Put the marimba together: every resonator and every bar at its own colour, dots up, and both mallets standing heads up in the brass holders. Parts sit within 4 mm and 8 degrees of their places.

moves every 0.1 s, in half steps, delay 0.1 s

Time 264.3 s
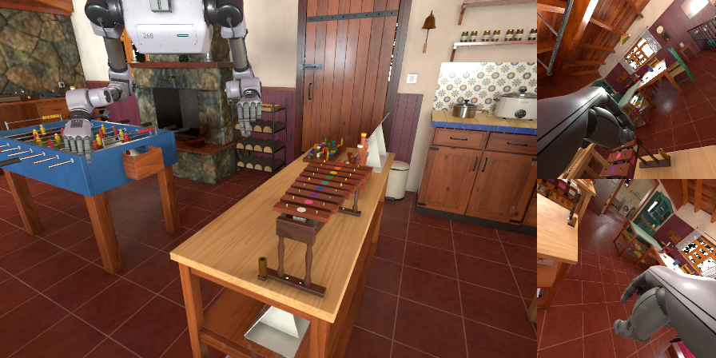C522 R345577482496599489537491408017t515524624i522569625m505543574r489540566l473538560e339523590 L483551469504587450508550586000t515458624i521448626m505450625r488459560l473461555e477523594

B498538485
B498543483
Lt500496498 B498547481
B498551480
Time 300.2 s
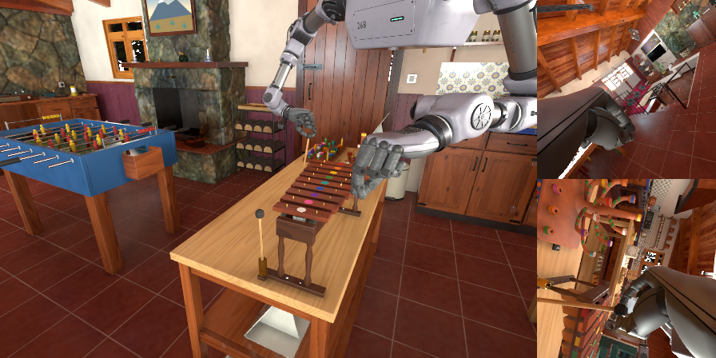C522 R542570538511546412599490507008t515532624i522564626m505545563r488543556l472540550e538471584 L539551357455587478583550524000t515458624i521448626m505450625r488459560l473461554e652523411

R548500440509504492500
R550502433503502497500
R544508444
R529514463
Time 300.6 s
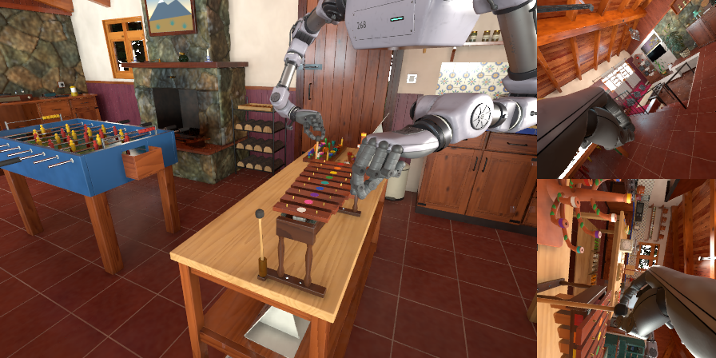C522 R552571525511550414599484503008t515532624i522564626m505545563r488543556l472540550e543473584 L539551357455587478583550524000t515458624i521448626m505450625r488459560l473461554e652523411

R514514482
R505510493
hold
hold
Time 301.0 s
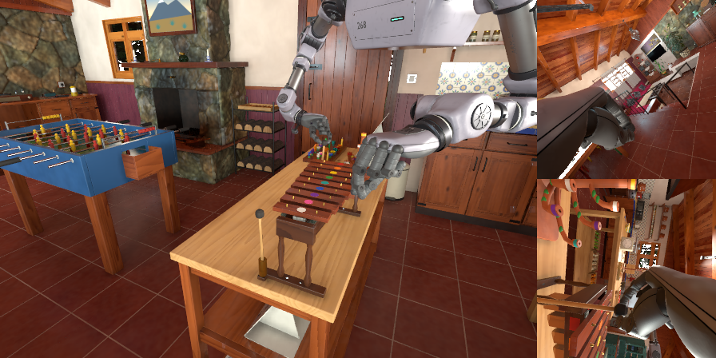C522 R555573522511550414599484503008t515532624i522564626m505545563r488543556l472540550e549478584 L539551357455587478583550524000t515458624i521448626m505450625r488459560l473461554e652523411

hold
hold
hold
R497506503500500497500
R494510505500500494500
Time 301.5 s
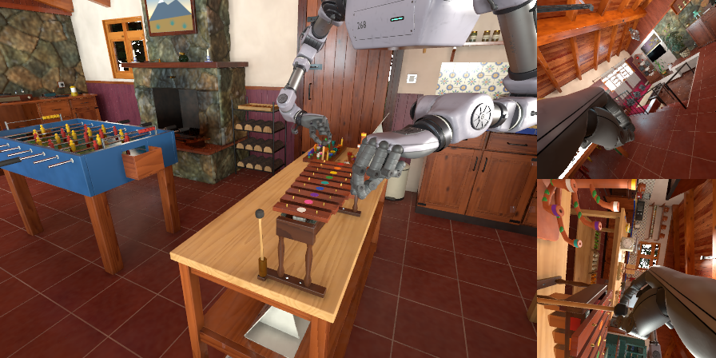C522 R554573522511550414599483503008t515532624i522564626m505545563r488543556l472540550e550478584 L539551357455587478583550524000t515458624i521448626m505450625r488459560l473461554e652523411

R494510505502500493500
R496508504
R499504501500500497500
hold
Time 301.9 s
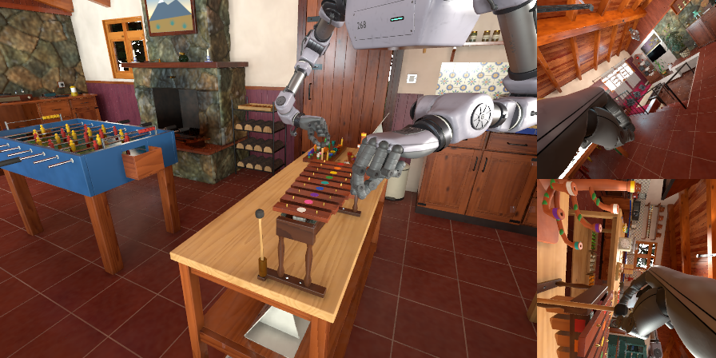C522 R554575523513550414598480503008t515532624i522564626m505545563r488543556l472540550e553482583 L539551357455587478583550524000t515458624i521448626m505450625r488459560l473461554e652523411

hold
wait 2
R500500497
R500502497
R500506497
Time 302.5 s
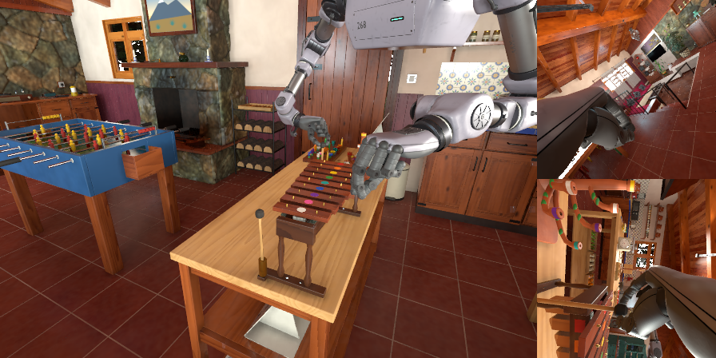C522 R554575522513550414598480503008t515532624i522564626m505545563r488543556l472540550e554483583 L539551357455587478583550524000t515458624i521448626m505450625r488459560l473461554e652523411

R500506500
R500504500
hold
R500502500
